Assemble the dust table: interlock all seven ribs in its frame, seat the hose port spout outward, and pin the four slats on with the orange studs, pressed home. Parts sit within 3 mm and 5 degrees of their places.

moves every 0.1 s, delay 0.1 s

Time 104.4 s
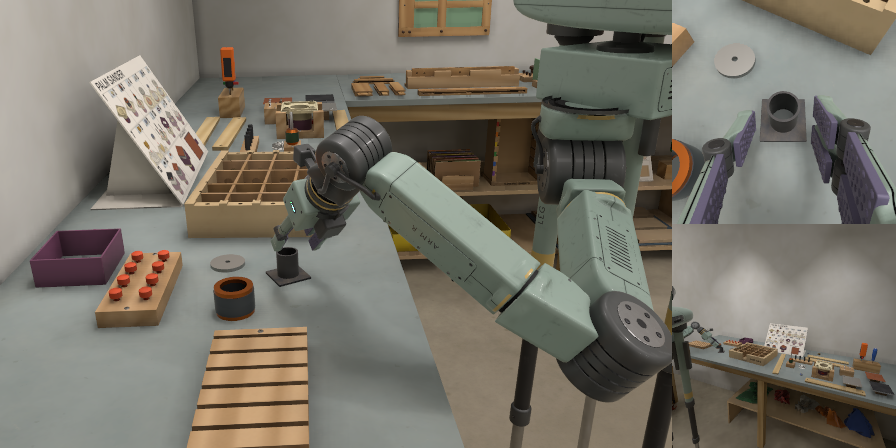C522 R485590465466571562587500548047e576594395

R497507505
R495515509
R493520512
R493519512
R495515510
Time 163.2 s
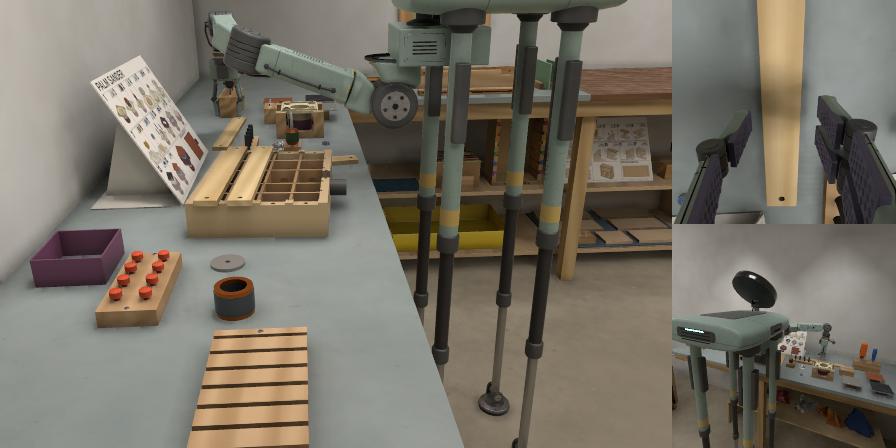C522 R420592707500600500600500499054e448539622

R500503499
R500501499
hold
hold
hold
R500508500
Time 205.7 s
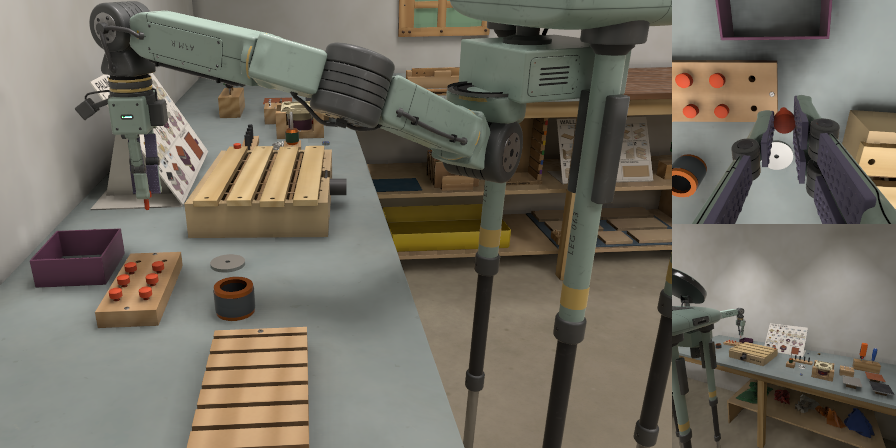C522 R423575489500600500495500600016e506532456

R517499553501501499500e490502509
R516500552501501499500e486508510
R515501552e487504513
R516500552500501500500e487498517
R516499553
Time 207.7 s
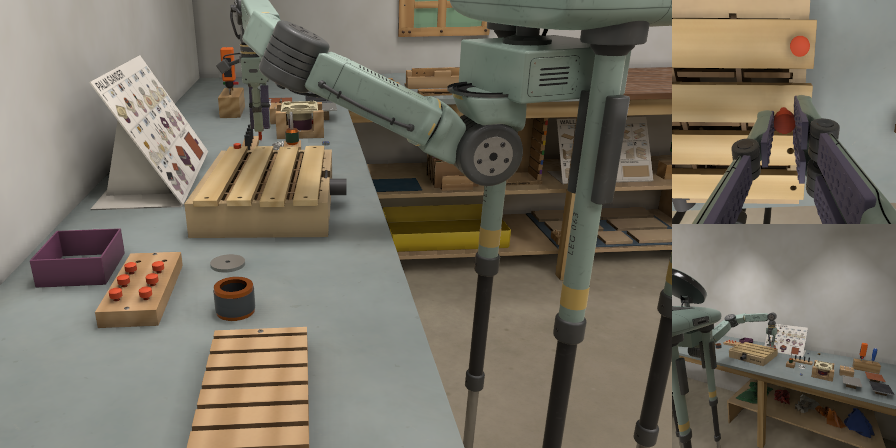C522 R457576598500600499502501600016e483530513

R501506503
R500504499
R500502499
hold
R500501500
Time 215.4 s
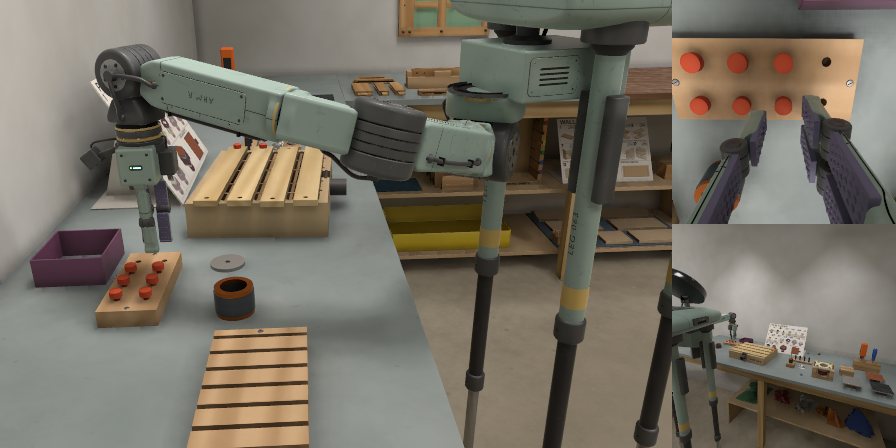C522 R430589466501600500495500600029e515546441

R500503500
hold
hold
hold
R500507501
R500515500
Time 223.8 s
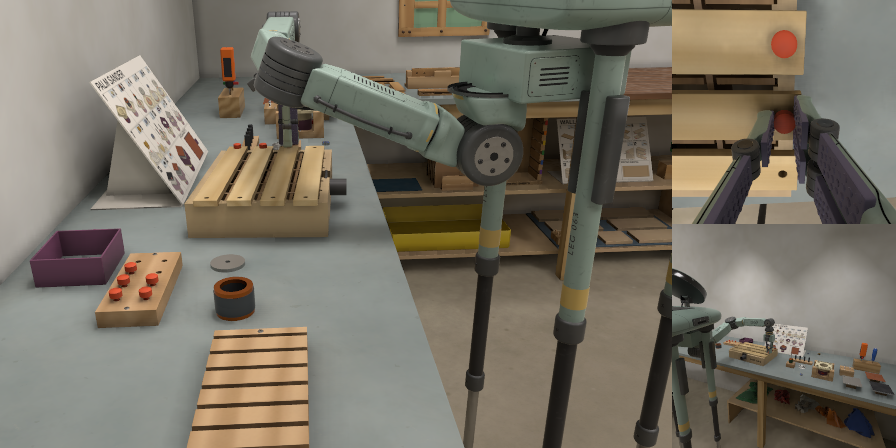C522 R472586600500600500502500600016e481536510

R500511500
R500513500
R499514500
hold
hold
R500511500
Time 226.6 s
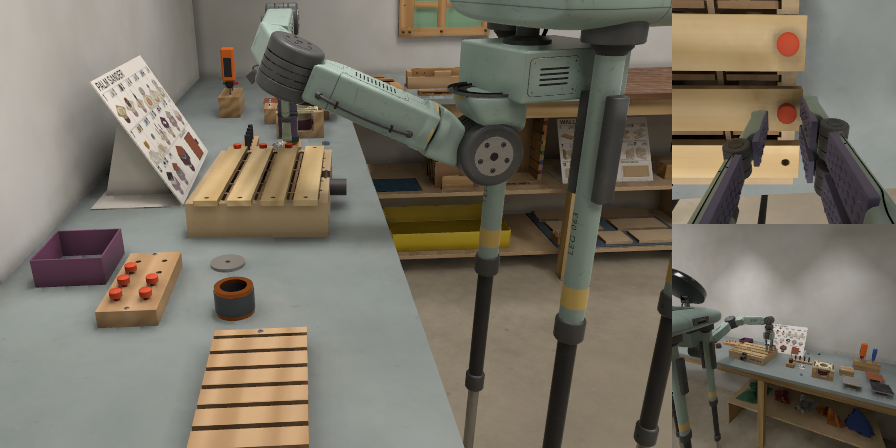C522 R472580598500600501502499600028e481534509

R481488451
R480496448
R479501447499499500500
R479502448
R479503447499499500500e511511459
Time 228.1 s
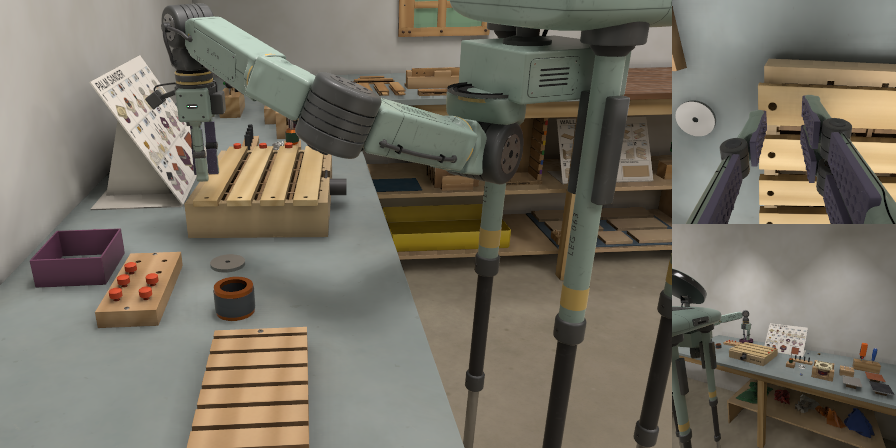C522 R439578515500600501498499600029e501542455

R479503448e515493489
R479502447499499501500e510499491
R480503448
R479504447
R480505448499499500500
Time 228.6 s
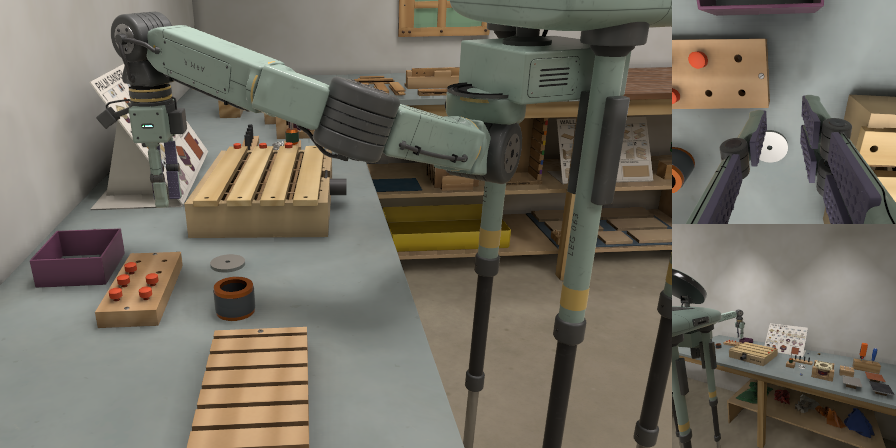C522 R428580487500600501497499600029e507542449

R481510452
R483516458
R489519473
R494517487
R498513496
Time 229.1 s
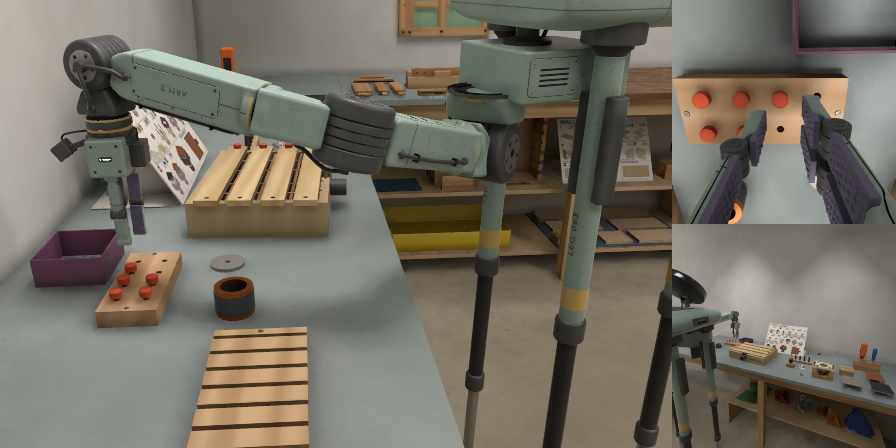C522 R420587466501600500496500600029e506546448

R500509499
R500505501
R500502501
hold
hold
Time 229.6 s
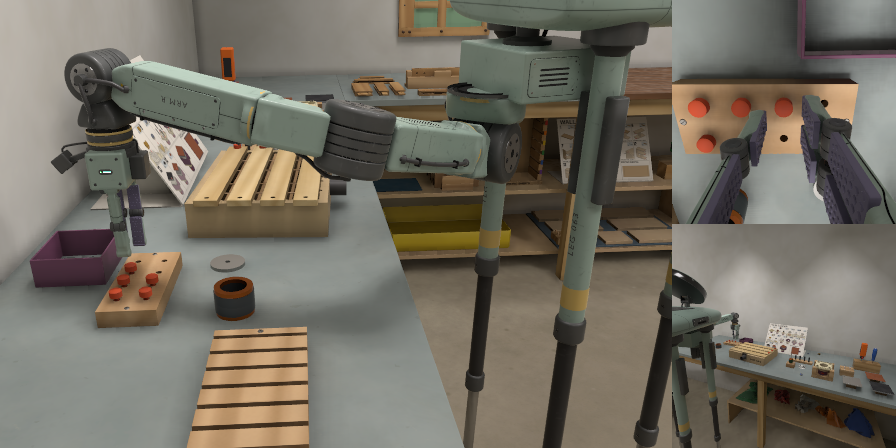C522 R420590465500600500496500600029e506548447

hold
R500508500500499500500
R500516500
R500517500
R500513501
R500509500
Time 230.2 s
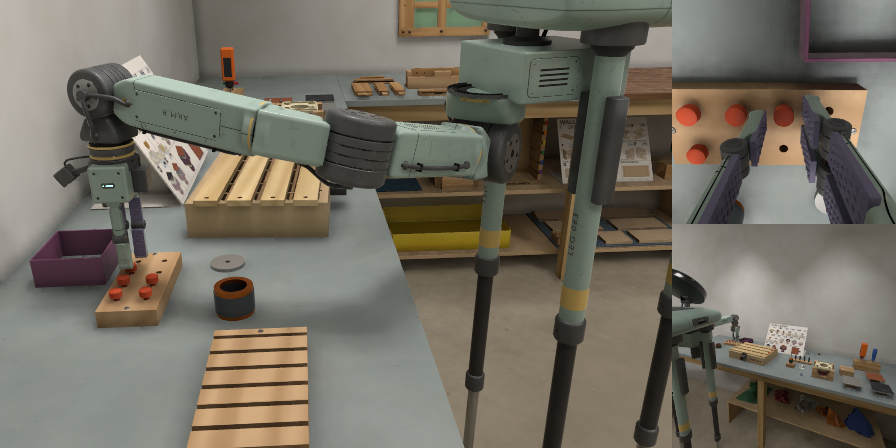C522 R420596465501600500495500600029e507551446

R500505500
R500502500
hold
R500500500500500500471
hold
hold
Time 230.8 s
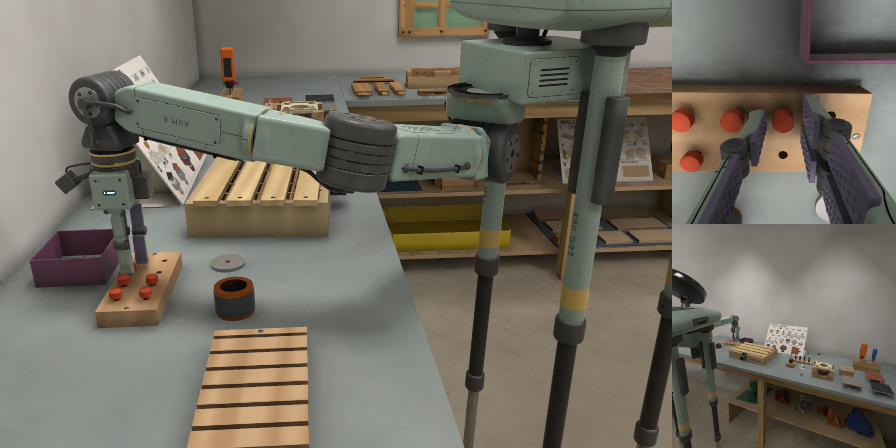C522 R420598465500600500495500600029e507552446

hold
hold
hold
hold
hold
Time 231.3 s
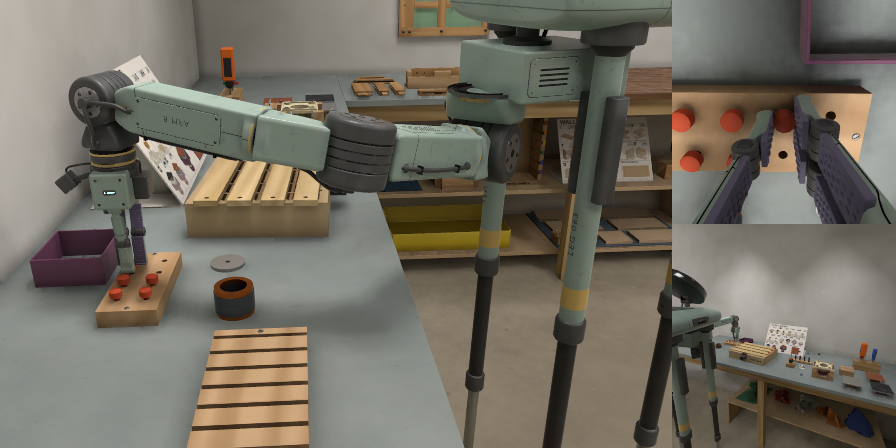C522 R420598465500600500495500600016e507552446

hold
hold
R500490500
R500477500
R500461500
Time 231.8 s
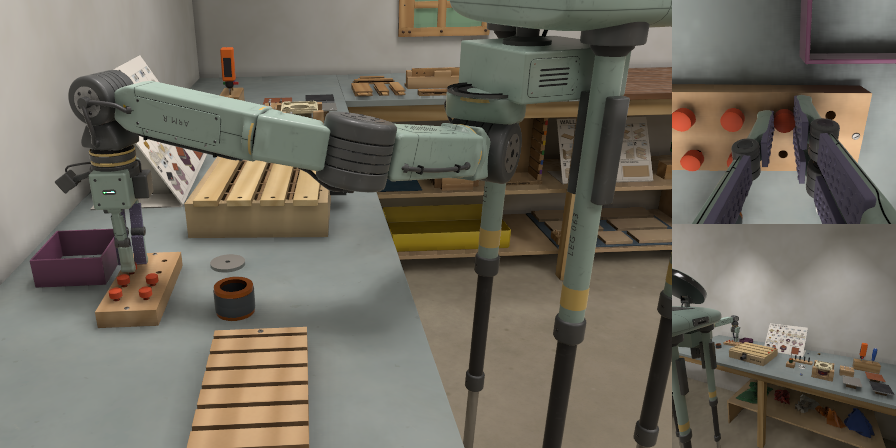C522 R420597465501600500495500600016e507551446

R502454503
R508458518
R516471534500501500500
R522484543
R524492546
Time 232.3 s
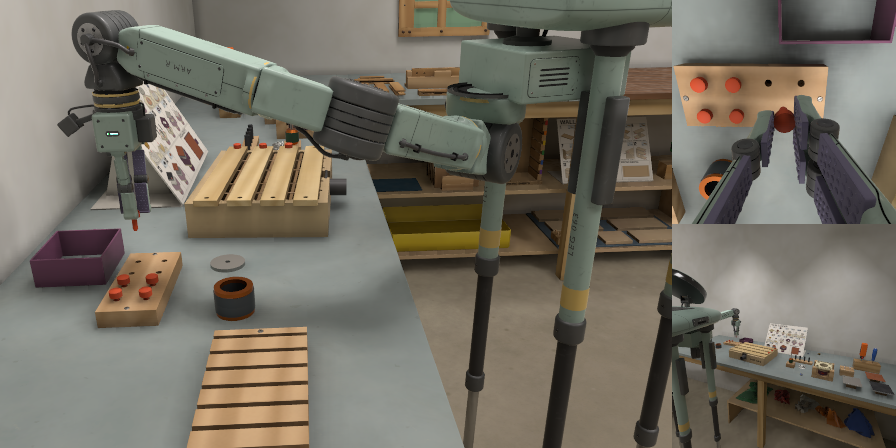C522 R423577473500600500496500600016e507541449

R524498548
R525500550501501499500
R525500549
R524500549
R525500550501501500500e493498507
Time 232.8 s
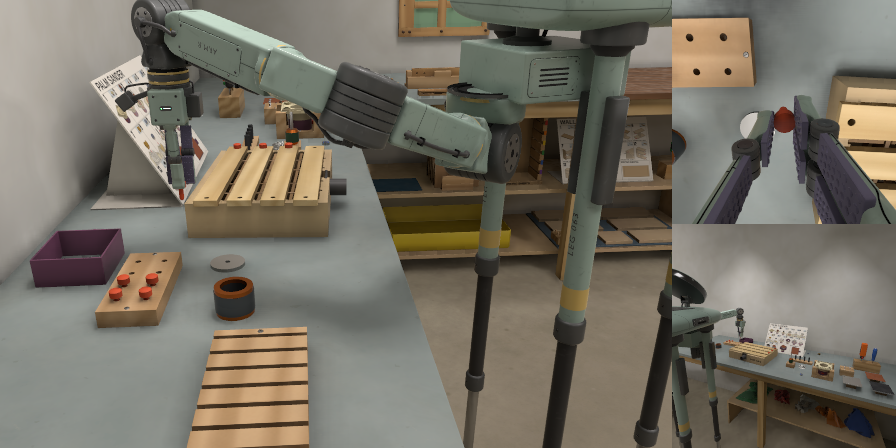C522 R436575498500600499497501600016e509538450

R524500549
R524501548
R524500549
R524500549500501499500
R525500550
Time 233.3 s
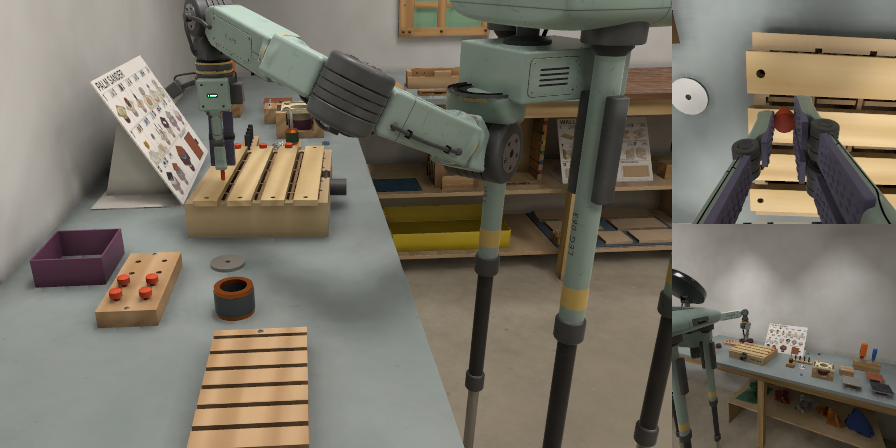C522 R449575524500600500498500600016e505535455

R525500549501501500500
R524499548
R524499549e480501527
R524500549500501499500e476507531
R525501549e479503534
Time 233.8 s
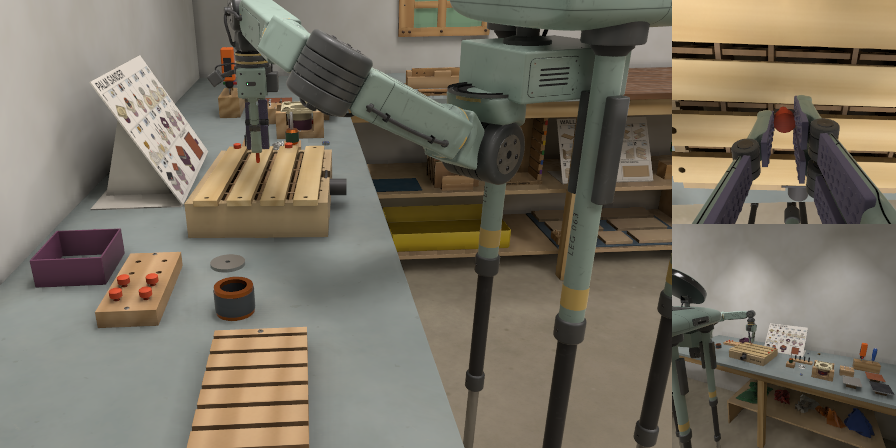C522 R462574550500600500499500600016e497530468

R524500547500501500500e485494535
R524499548e483500537
R525500549e481507541
R523501547e486503542
R523500547501501500500
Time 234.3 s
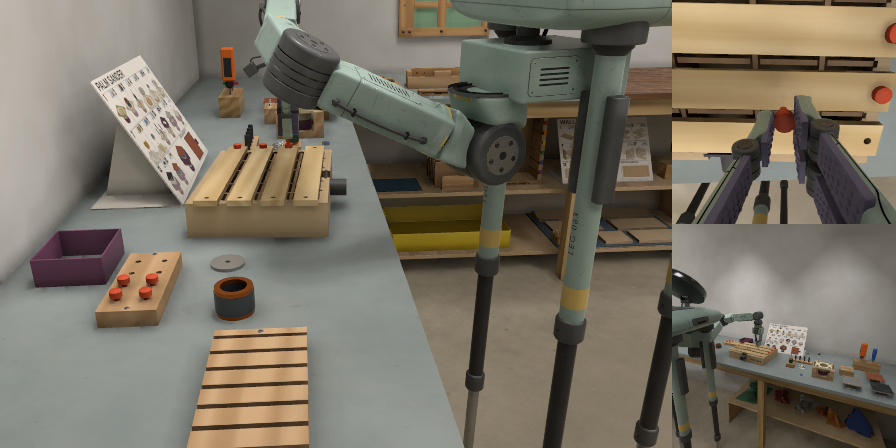C522 R476574576500600499500501600016e486532489

R522501544
R520503538e493504537
R514505527e490515529
R509506518e493514519
R504507508
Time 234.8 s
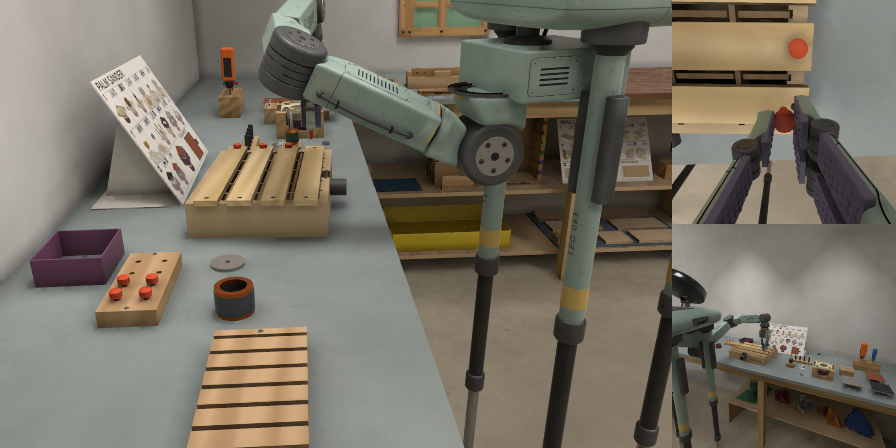C522 R486576597500600500501500600016e482533509

R501506502
R500504500
hold
R500501500
hold
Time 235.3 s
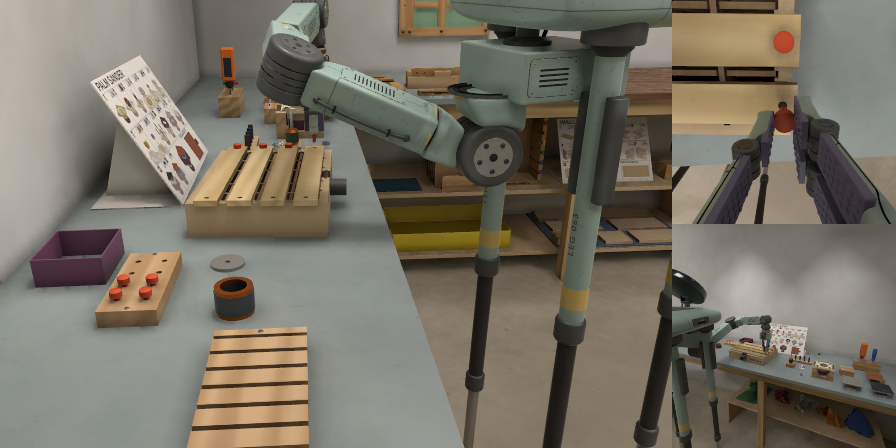C522 R487578599500600500501500600016e481535511

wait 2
R500502499501501500500
R500505498502501500500
R500506499502500500500
R500506500
R500506500
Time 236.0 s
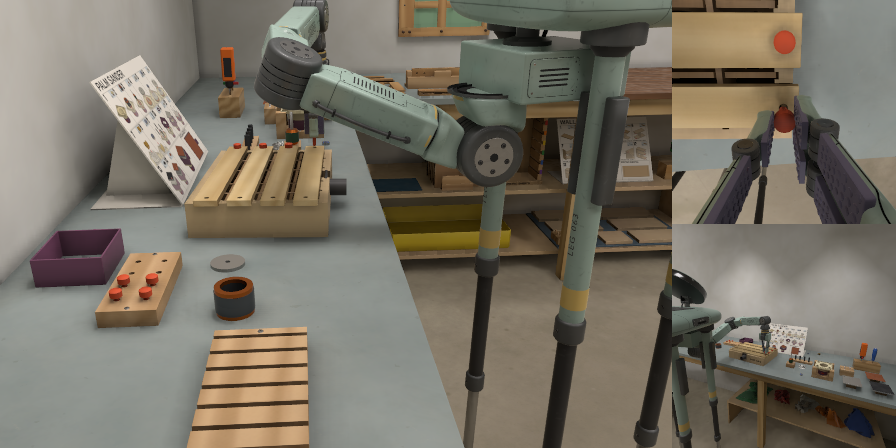C522 R487580599500600502502498600016e481536509

R500505500
R500503500
hold
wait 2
R500503500
R500506500
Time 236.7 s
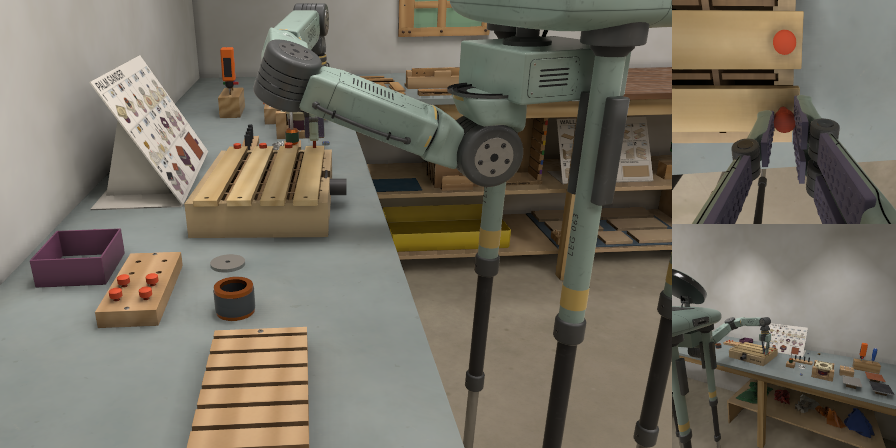C522 R487582599500600502502498600016e480537509

R500508500
R500508500
R500509500
R500509500
R499509500
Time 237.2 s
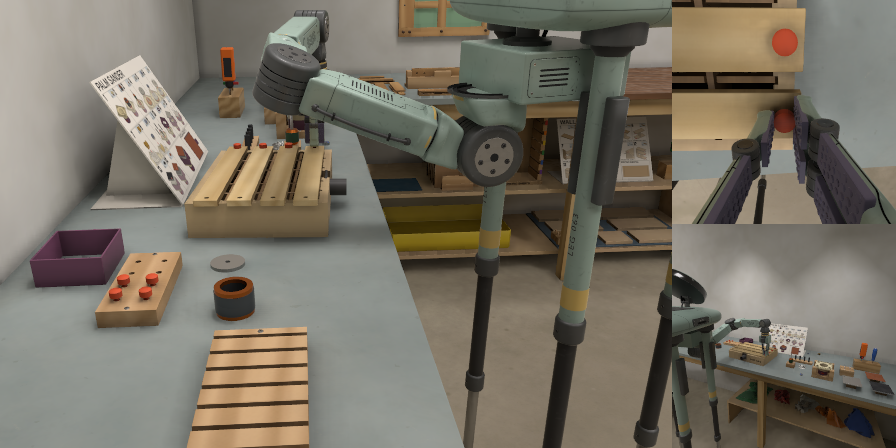C522 R487586599500600502502498600016e480539509

R499512500
R499514500
R499515500
hold
hold
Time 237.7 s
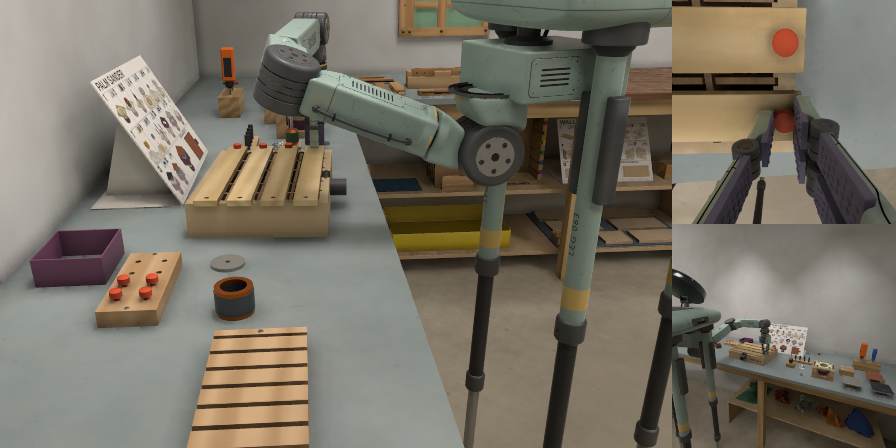C522 R487586599499600503502497600016e479539508

R500511500
R500507500
R500503500
R500499500
R500498500
hold
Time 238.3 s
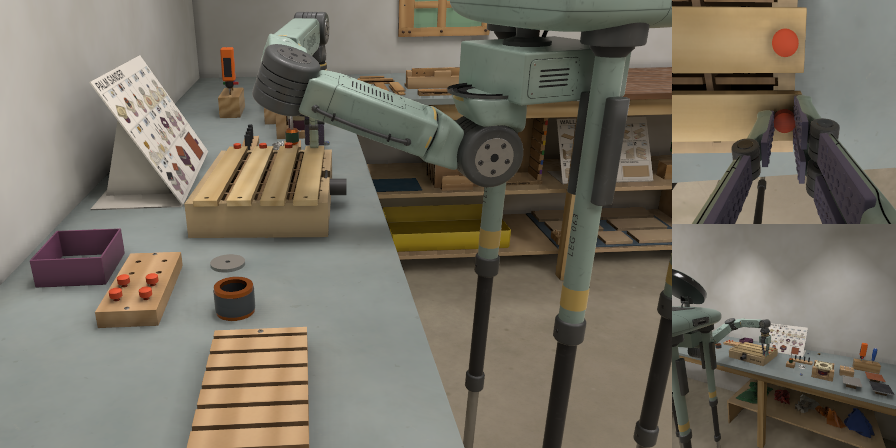C522 R487586599500600503502497600016e480539508

hold
R500500500
hold
hold
hold
R500500500500500500510
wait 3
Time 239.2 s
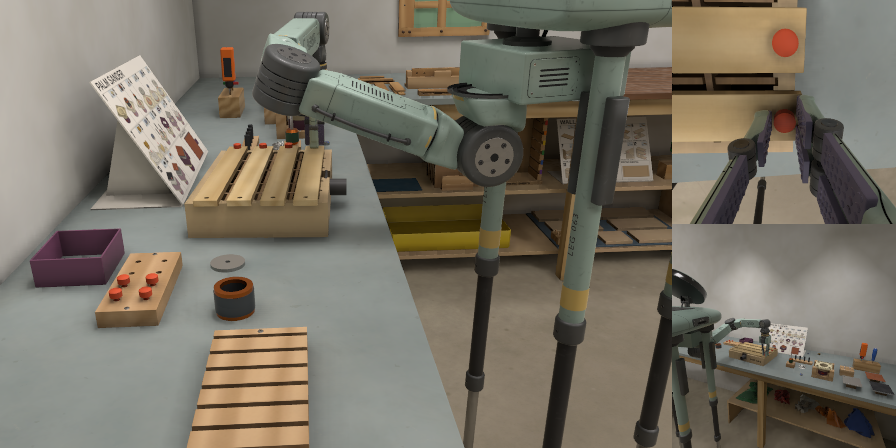C522 R487586599500600503502497600024e480538508

hold
hold
R500488499
R498476496
R492474480500500500503
R485479463
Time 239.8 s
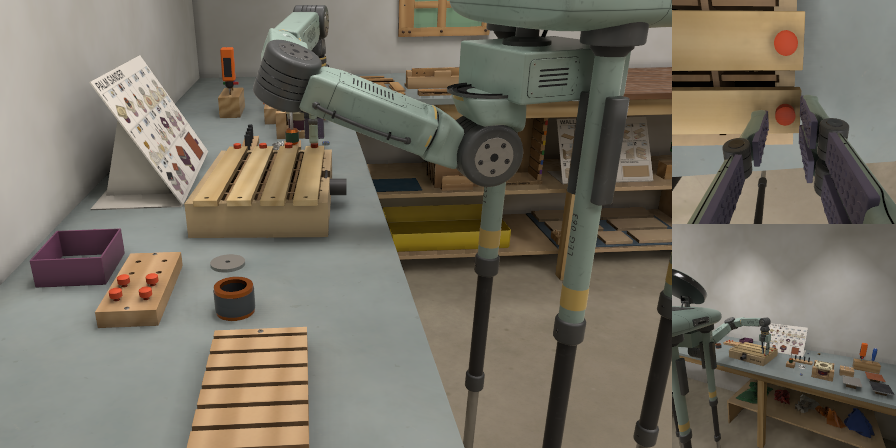C522 R487581598500600503502497600026e481536508

R480488451499499499500
R480496449e506510455
R480500448
R479502447
R479503447499499500500
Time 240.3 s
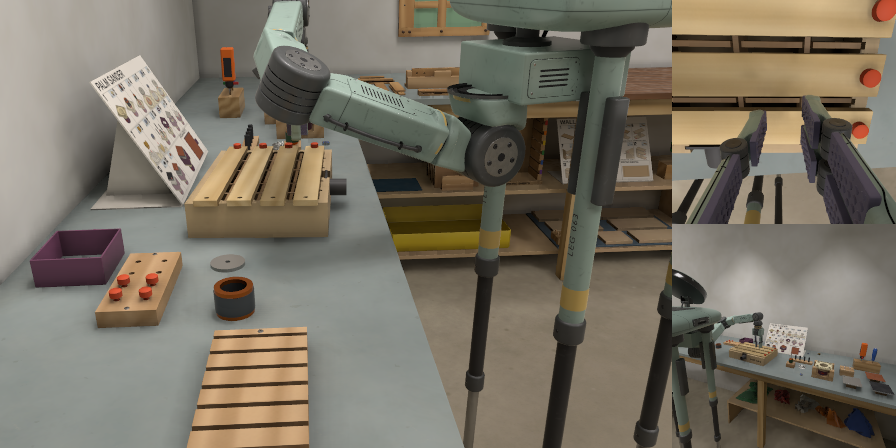C522 R478576574500600502501498600029e484538486

R479503448
R479503447499499500500e524499459
R479502447e527496461
R479502447e524503465
R479502447499499500500e525502468
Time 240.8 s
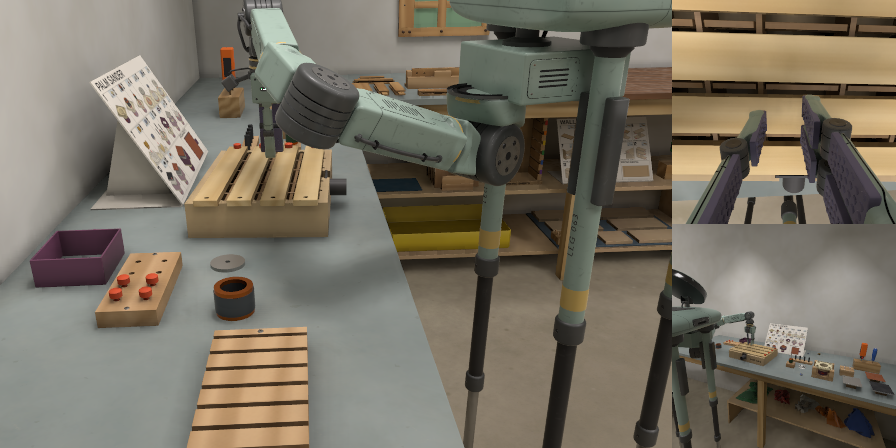C522 R467577546500600502500498600029e495541463

R479503448e528495472
R480502448
R479502447499499501500
R479503448e522500481
R479503448499499500500e522493485
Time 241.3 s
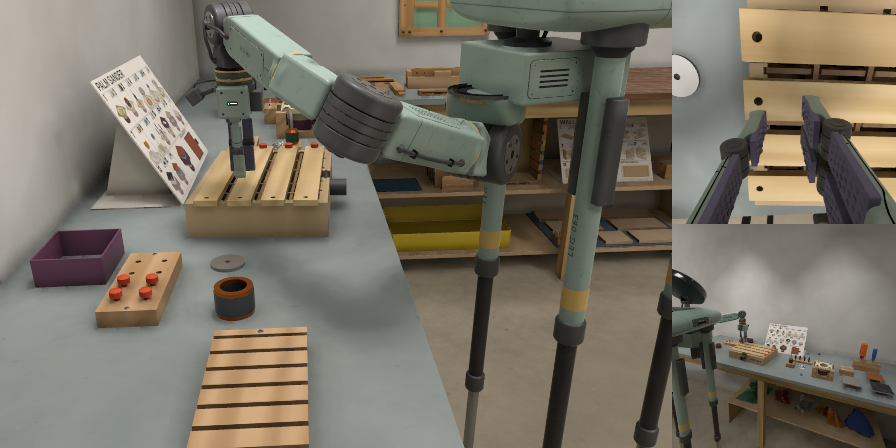C522 R456578518500600502498498600029e508542448

R480501449e518497488
R480502449
R479503447499499500500
R480503448
R479502448499499501500
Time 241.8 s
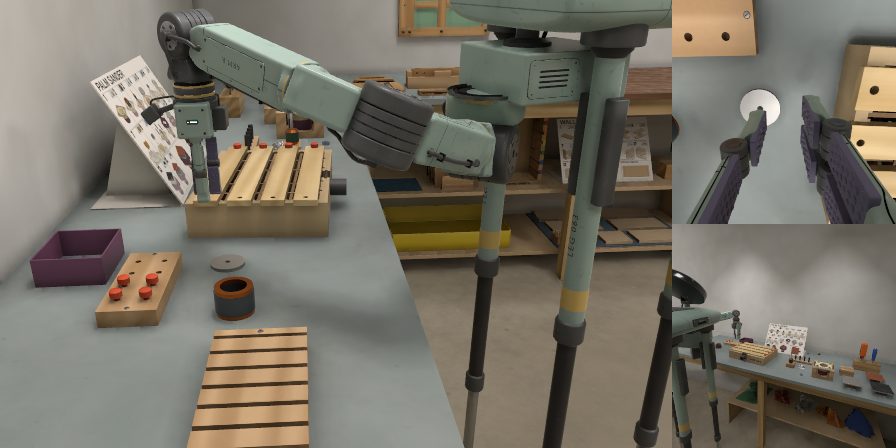C522 R445579490501600501497499600029e517543441

R479504448e505498497
R480506450e504493500
R481510453
R483515460499499501500
R488518473
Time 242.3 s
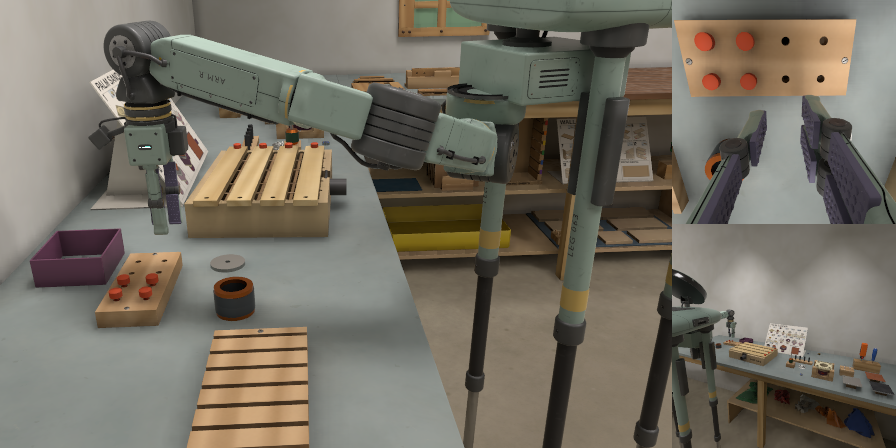C522 R434582463501600501496499600029e519543440

R495517488
R498513497
R499509500
R500505501
R500502501
